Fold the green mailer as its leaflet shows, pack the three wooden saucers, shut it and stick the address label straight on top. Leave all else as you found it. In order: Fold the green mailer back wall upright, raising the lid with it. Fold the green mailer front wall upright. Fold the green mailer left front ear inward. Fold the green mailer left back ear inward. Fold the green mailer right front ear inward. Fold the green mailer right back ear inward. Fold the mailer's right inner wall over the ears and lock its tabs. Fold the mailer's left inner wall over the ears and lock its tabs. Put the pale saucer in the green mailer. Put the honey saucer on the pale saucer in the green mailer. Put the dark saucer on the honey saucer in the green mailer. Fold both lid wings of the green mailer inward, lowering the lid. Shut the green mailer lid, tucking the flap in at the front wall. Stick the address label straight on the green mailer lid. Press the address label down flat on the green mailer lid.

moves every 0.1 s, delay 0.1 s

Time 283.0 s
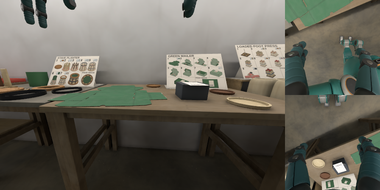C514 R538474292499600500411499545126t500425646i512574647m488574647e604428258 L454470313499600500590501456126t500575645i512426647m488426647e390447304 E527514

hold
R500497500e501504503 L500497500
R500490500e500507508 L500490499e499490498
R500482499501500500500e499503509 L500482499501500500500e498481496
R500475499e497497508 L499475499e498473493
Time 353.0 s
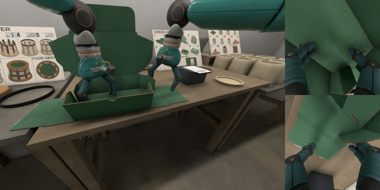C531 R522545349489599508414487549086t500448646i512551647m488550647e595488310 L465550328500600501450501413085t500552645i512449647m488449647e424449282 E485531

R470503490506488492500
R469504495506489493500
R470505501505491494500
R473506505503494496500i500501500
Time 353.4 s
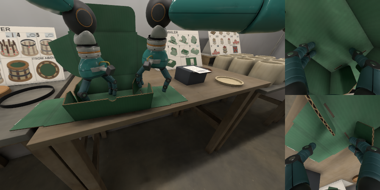C531 R511546344498598518406492532085t500448646i512550647m488549647e584488313 L465550328500600501450501413086t500552645i512449647m488449647e425449282 E485531

R478505506502497497500 Lm500501500
R487503504m500502500
R495502502501500500500m500503500
hold
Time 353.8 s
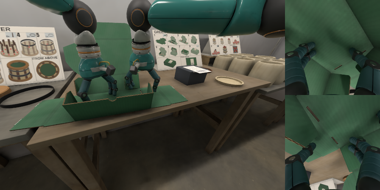C531 R502547346501598521404496526085t500448646i512550647m488549647e574489315 L465550328500600501450501413086t500552645i512449646m488449646e425449282 E485531

R501501501
Rm500503500
Rm500503500
Lt500496501
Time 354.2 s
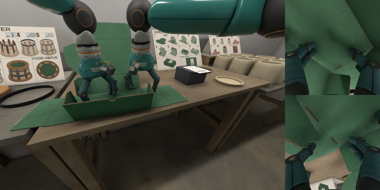C531 R502547346501598522404495526085t500448646i512550647m488550647e574489315 L465550328500600501450501413086t500552645i512449646m488449646e425449282 E485531

R501501500m500503500 Lm500501501
R509502493499500500500
R518501486498500501500
R521494485497499503500
R518486488497499504500
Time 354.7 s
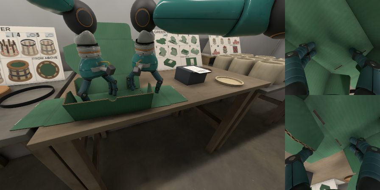C531 R506547342500598521404495526086t500448646i512550647m488552647e579490314 L465550328500600501450501413086t500552645i512449646m488449647e425449282 E485531

R515478494496500505500m500499500 Li500500501
R512472500494500506500 Lt500495501
R509468509491501505500e510481502
R505469516488502504500m500499500e499481505
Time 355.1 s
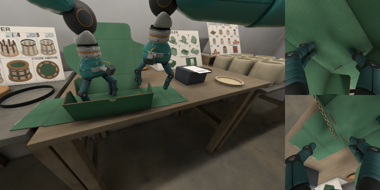C531 R512538339493599515404489526086t500448646i512550647m488552647e589486312 L465550328500600501450501413085t500552646i512449647m488450647e425449282 E485531

R501479514491502502500
hold
hold
hold
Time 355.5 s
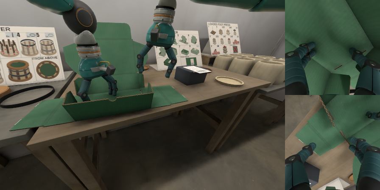C531 R514529343490599504405489529086t500448646i512550647m488551647e589481314 L465550328500600501450501413085t500552646i512449647m488450647e425449282 E485531

R500501501
Li500499500
Lt500495500
R500500507495501499500 Lm500500499
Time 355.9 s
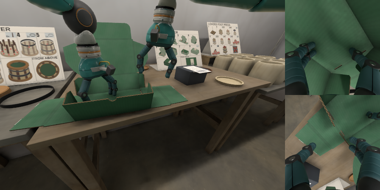C531 R514529343490599504405489530086t500448646i512550647m488551647e589481314 L465550328500600501450501413085t500552646i512449647m488450647e425449282 E485531

R499497514488502497500
R497496519483502496500
R496496520482502496500 Li500501500
R497496518482502497500
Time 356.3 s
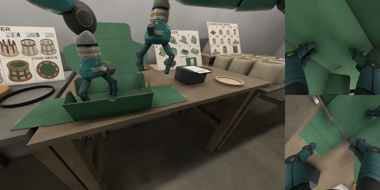C531 R513528347494599490406497533086t500448646i512550647m488551647e581479316 L465550328500600501450500413085t500552645i512449646m488450646e425449282 E485531

R498497517483502497500 Lm500500501
R499504510489501498500 Lt500496501
R501512500497501499500 Li500501501
R504516492506501500500
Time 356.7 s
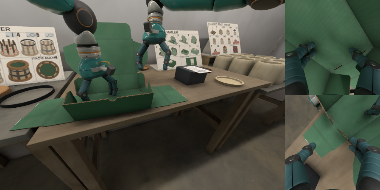C531 R512528353497594467406509534086t500448646i512550647m488551647e566477318 L465550328500600500450500413085t500552645i512449646m488450646e425449282 E485531

R505514488514500502500
R505512486517500504500 Lm500499501
R504514486517500505500
R504515487516500504500
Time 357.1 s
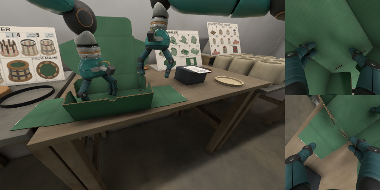C531 R514533348493599486406498535085t500448646i512551646m488550647e579481316 L465550328500600501450500413085t500552646i512449646m488450647e425449282 E485531

R503516488516500504500e530505490 Li500501501
R501508493e518501494
R500498500501500500500m500503500
R498494504497500499500 Lm500498501
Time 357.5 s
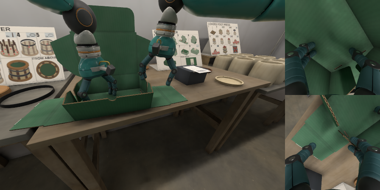C531 R515537344488599504407487534086t500448646i512552646m488549647e591484312 L465550328500600501450501413085t500552646i512449647m488450647e424449282 E485531

Ri500498500m500504499
R500499501 Lm500498500
Ri500497500
Lt500496500
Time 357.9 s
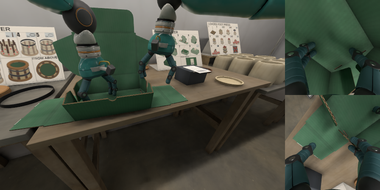C531 R515536344489599502407489534086t500448646i512552646m488549647e590483313 L465550328500600501450501413085t500552646i512449647m488450647e425448282 E485531

Rm500504500
R499497503499500500500i500496501m500505500 Li500501500m500497500
R499491505496500499500
R498486506494500499500
R498484507493500499500i500499500m500501500
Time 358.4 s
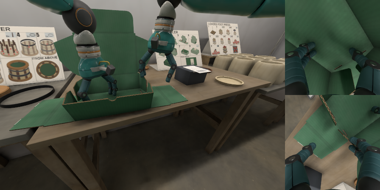C531 R515534345489599501407490535086t500448646i512551647m488551647e588482313 L465550328500600501450501413085t500552645i512449647m488450647e424449282 E485531

R502488493499500500500i500502500m500498500 Lt500497501
R507494473509500502500i500502499m500497500
R512500460514500503500
R512500456515500504500
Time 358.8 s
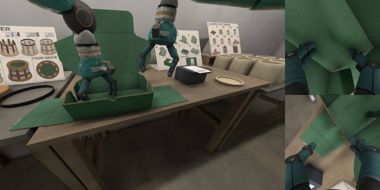C531 R515528343490599497407491535086t500448646i512549647m488553646e591480313 L465550328500600501450501413085t500552645i512449646m488450647e425448282 E485531

R511500457515500504500
R510500458515499503500
R508505468512499502500
R505513482506500502500 Lm500496501
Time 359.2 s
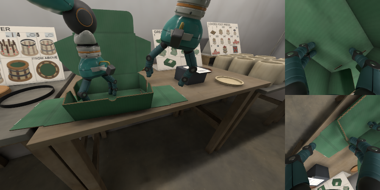C531 R521528322483596523408477530086t500448646i512550646m488551646e605480306 L465550328500600501450501413085t500552645i512449646m488450647e425449282 E485531

R501518495500500501500
R499518504496500499500 Lm500496500
R497514510491500497500
R497509513487500496500
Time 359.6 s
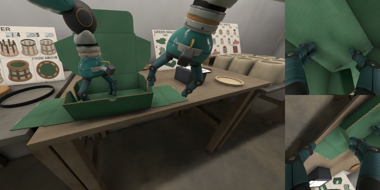C531 R522534318482595526408474530086t500448646i512550646m488551646e607483304 L465550328500600501450501413085t500552646i512449647m488450647e425449282 E485531

R497506514484500496500
R497508513483500496500i500499501
R498503507e490497506 Lm500496500
R500496499500499499500i500496501
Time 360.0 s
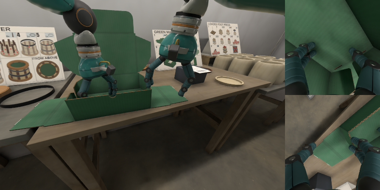C531 R521536323487599506407486534088t500448646i512554646m488551646e602484307 L465550328500600501450501413085t500552646i512449646m488450647e425449282 E485531

R502489494507499501500i500494501 Li500502501
R503484491509500502500t500501500i500498501m500498500 Lt500498501
R505486501505496501500t500503500i500498500m500497500
R509494516499489499500t500500499m500499500 Lm500496500
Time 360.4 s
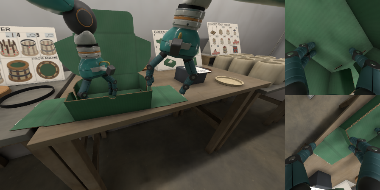C531 R521533321486599510407484533085t500448646i512551647m488550646e604481307 L465550328500600501450501413085t500552646i512449647m488450647e425449282 E485531

R511499524495485497500t500504500i500496500m500496500 Lm500499500
R512501526494484497500i500495500m500495499 Lm500502500
R512503525494485497500t500504500i500495500m500495498 Lm500503500
R512505524495485497500t500504499i500495499m500495496 Lt500497500m500503500
